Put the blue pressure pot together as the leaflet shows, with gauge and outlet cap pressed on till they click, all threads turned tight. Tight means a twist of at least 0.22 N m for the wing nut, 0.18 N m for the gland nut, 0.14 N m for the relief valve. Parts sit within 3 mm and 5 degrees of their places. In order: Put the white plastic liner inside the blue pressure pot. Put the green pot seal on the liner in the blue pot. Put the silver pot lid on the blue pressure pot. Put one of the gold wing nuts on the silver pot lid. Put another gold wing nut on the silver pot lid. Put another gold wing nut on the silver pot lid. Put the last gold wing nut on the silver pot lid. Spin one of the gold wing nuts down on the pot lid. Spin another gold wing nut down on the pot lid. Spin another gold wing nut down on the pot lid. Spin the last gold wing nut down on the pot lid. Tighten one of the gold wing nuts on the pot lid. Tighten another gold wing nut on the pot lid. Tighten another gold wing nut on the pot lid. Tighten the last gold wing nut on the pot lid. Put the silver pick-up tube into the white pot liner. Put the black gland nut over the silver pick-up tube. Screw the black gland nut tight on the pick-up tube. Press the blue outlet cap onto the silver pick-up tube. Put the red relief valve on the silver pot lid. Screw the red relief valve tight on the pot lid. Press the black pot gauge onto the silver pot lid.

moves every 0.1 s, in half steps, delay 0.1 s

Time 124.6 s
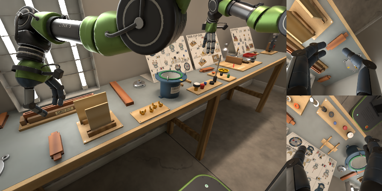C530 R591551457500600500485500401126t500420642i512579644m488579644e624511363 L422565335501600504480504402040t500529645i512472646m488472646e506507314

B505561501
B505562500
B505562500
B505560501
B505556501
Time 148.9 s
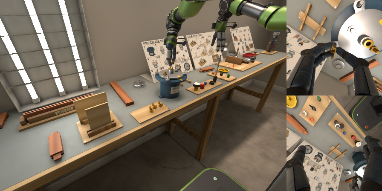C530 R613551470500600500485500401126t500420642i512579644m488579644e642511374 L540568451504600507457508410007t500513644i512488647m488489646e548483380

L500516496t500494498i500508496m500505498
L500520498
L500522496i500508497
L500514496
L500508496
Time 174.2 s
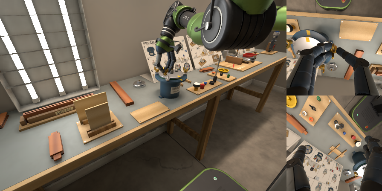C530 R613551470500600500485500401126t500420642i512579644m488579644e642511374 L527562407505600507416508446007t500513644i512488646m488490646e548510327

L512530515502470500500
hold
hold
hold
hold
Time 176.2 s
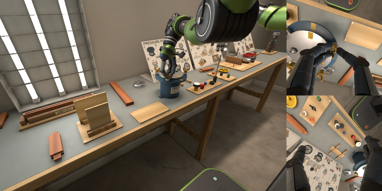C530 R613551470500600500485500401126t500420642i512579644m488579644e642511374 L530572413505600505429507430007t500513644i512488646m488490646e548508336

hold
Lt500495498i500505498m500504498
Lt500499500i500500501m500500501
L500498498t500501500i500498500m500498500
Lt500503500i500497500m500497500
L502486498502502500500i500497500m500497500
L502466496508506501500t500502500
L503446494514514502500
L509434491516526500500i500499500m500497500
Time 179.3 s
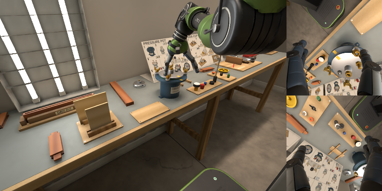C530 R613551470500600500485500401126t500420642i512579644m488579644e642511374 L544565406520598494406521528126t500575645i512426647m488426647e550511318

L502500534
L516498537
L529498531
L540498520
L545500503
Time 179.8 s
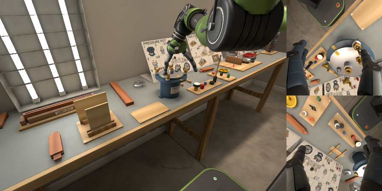C530 R613551470500600500485500401126t500420642i512579644m488579644e642511374 L546566412520598494406521527126t500576645i512426647m488426647e550510324

L541500486t500497501
L533500470
L518498458
L501500454t500497502
L483500456t500497502
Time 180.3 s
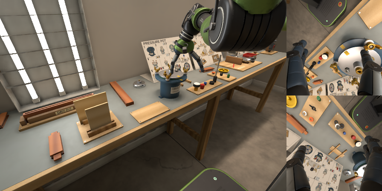C530 R613551470500600500485500401126t500420642i512579644m488579644e642511374 L553566409520598494406521528126t500576645i512426647m488426647e551511320

L470500461
L459500474t500499500
L455500489t500501499
L458500506t500503498
L466500522t500505498
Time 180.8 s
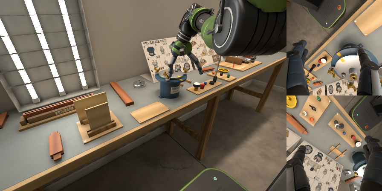C530 R613551470500600500485500401126t500420642i512579644m488579644e642511374 L547566403520598494406521528126t500569648i512426647m488426647e550511316

L480498536t500507497
L497498543
L514498541t500506497
L528498535
L541498524
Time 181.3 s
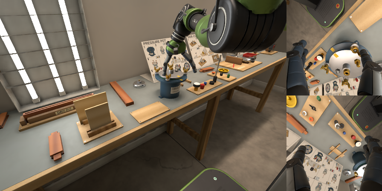C530 R613551470500600500485500401126t500420642i512579644m488579644e642511374 L544566410520598494406521527126t500576645i512426647m488426647e550511322

L545500509
L543500491t500498502
L536500476t500496502
L522500461t500495503
L507500455t500493503
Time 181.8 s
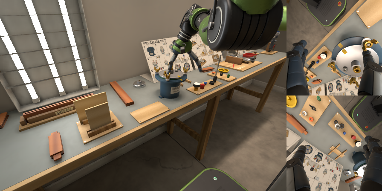C530 R613551470500600500485500401126t500420642i512579644m488579644e642511374 L553566411520598494406520528126t500580643i512426647m488426647e551511322

L489500453t500494503
L473500457t500495502
L460500468
L454500483
L456500503
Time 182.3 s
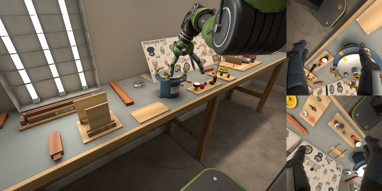C530 R613551470500600500485500401126t500420642i512579644m488579644e642511374 L549566403520598494406521528126t500571647i512426647m488426647e550511315

L464500518t500504499
L475500533t500505498
L492498541t500506498
L508498541
L524498540t500505498
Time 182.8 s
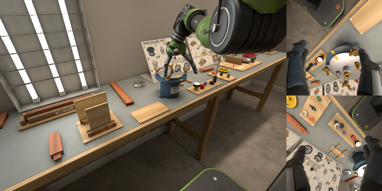C530 R613551470500600500485500401126t500420642i512579644m488579644e642511374 L543566408520598494406521527126t500574646i512426647m488426647e550511321

L537498528
L546498513
L544500495t500498500
L538500480t500497501
L526500465t500495502
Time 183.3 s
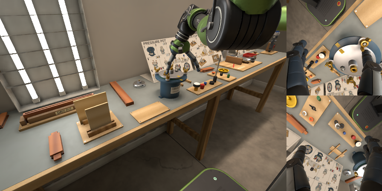C530 R613551470500600500485500401126t500420642i512579644m488579644e642511374 L550566413520598494406521528126t500580644i512426647m488426647e551510325

L511500457t500495502
L493500452t500494502
L479500456t500495502
L466500465
L457500478
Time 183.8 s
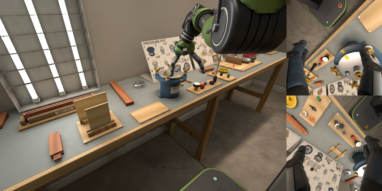C530 R613551470500600500485500401126t500420642i512579644m488579644e642511374 L552566406520598494406521528126t500573646i512426647m488426647e550511317

L455500497
L459500512t500503499
L473500527t500505499
L488498536t500506498
L504498534t500506498
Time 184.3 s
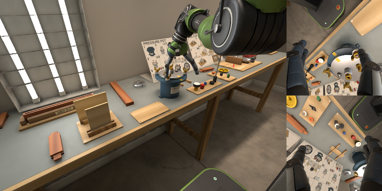C530 R613551470500600500485500401126t500420642i512579644m488579644e642511374 L544567405520598494406521528126t500571647i512426647m488426647e550511317

L511498525t500505498
L510498515
L507496507
hold
L504492500t500499500
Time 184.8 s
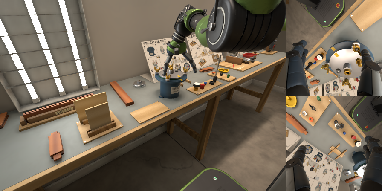C530 R613551470500600500485500401126t500420642i512579644m488579644e642511374 L544566410520598494406521527126t500578645i512426647m488426647e550511322

L504476500t500498500
L508460501
L530460513t500497501
L553472525
L578484538
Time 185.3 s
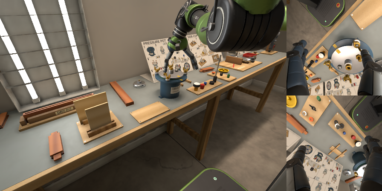C530 R613551470500600500485500401126t500420642i512579644m488579644e642511374 L547561412520598495406521528126t500576645i512426647m488426647e550510325

L593492546
L596496548
L589498545
L574498536
L557498526
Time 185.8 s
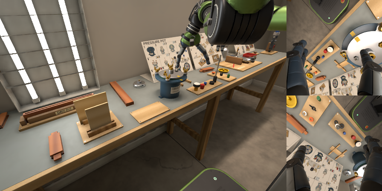C530 R613551470500600500485500401126t500420642i512579644m488579644e642511374 L566560421520598494406520528126t500575645i512426647m488426647e555508336

L534498514
hold
hold
hold
hold
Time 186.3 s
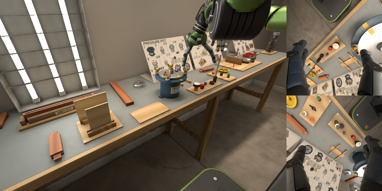C530 R613551470500600500485500401126t500420642i512579644m488579644e642511374 L571560424520598494406521528126t500575645i512426647m488426647e556507339

L500510498
L500522498
L500532498
L498532498
L496522504
L495512513
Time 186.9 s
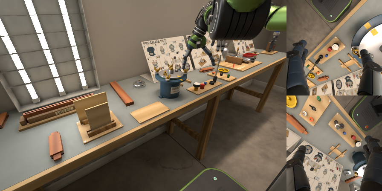C530 R613551470500600500485500401126t500420642i512579644m488579644e642511374 L571564424520598494406521528126t500575645i512426647m488426647e556507339

L501502524
L507500531
L522498532
L535498526
L543498511t500499501
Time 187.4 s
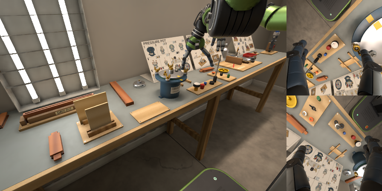C530 R613551470500600500485500401126t500420642i512579644m488579644e642511374 L572566429520598494406521527126t500576645i512426647m488426647e557506344

L544498495
L536500476t500497502
L524500463t500495502
L507500453t500495502
L491500451t500495502
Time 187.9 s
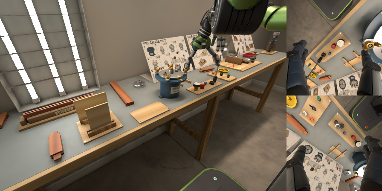C530 R613551470500600500485500401126t500420642i512579644m488579644e642511374 L580566429520598495406521528126t500577645i512426647m488426647e560505344

L475500456
L464500466
L456500483
L456498501t500503499
L462500516t500504498
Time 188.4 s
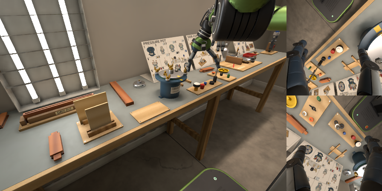C530 R613551470500600500485500401126t500420642i512579644m488579644e642511374 L575566421520598494406521528126t500570648i512426647m488426647e556508336

L471500529t500506497
L488498537t500506497
L504498542t500506497
L522498540t500505498
L535498530
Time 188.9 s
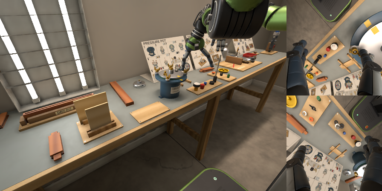C530 R613551470500600500485500401126t500420642i512579644m488579644e642511374 L571566427520598494406521527126t500575645i512426647m488426647e557506341

L544498515
L544498499t500499501
L538500480t500497502
L529500467t500495503
L513500456t500494503
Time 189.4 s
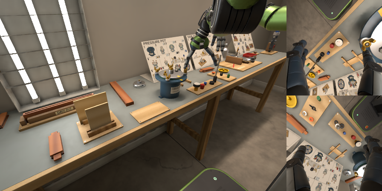C530 R613551470500600500485500401126t500420642i512579644m488579644e642511374 L578566430520598494406521528126t500581643i512426647m488426647e560505346

L497500452t500493503
L479500456
L466500461t500496501
L457500476
L455500493
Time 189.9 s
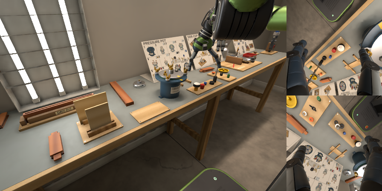C530 R613551470500600500485500401126t500420642i512579644m488579644e642511374 L577566422520598494406521528126t500571647i512426647m488426647e557508337

L459500510t500504499
L467500526t500506498
L484498536t500507498
L498498542t500506497
L516498540t500505498
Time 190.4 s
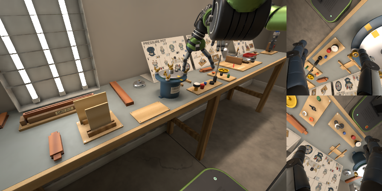C530 R613551470500600500485500401126t500420642i512579644m488579644e642511374 L571566425520598494406521527126t500573647i512426647m488426647e556507341

L532498535t500503498
L542498520
L545498505
L541500486t500497501
L533500470t500496502
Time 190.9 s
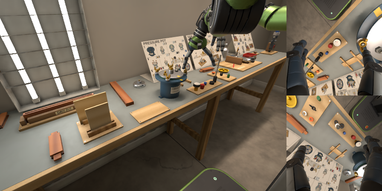C530 R613551470500600500485500401126t500420642i512579644m488579644e642511374 L576566431520598494406521527126t500580643i512426647m488426647e559505346

L518500458t500495503
L503500451t500494503
L485500453t500494503
L471500459t500495502
L459500472
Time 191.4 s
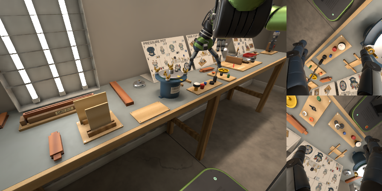C530 R613551470500600500485500401126t500420642i512579644m488579644e642511374 L579566423520598495406521528126t500573646i512426647m488426646e558507338

L452500487
L456500507t500503499
L464500520t500505498
L481498532t500506498
L498498538t500506497
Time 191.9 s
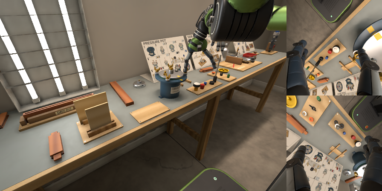C530 R613551470500600500485500401126t500420642i512579644m488579644e642511374 L572567422520598494406521528126t500570648i512426647m488426647e556508337

L510498533t500506497
L513498525t500505497
L511496513t500503499
L507496505
Lt500499501
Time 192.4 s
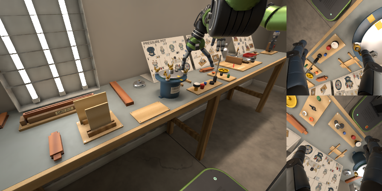C530 R613551470500600500485500401126t500420642i512579644m488579644e642511374 L572566429520598494406521527126t500579644i512426647m488426647e557506343

L502492500
L502474498t500497502
L496458502t500496502
L474458519t500495502
L446472538
